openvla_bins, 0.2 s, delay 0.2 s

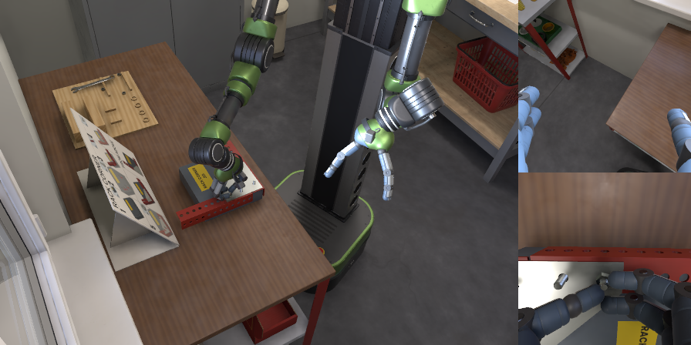R -94 64 1506, -5 67 74, -81 40 -42, 0, tips 0 -9 129, 12 12 132, -12 3 128. L 233 24 1152, -30 94 17, -85 -34 40, 126, tips 0 75 145, 12 -74 147, -12 -74 147. Base. Camera 1229, 4 -67 -74

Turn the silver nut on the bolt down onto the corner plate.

127 129 127 131 93 89 24 128 126 128 128 129 128 128 132 128 128 128 128 128 128 128 255 128 128 128 128 128 128 128 128 128 128 128 128
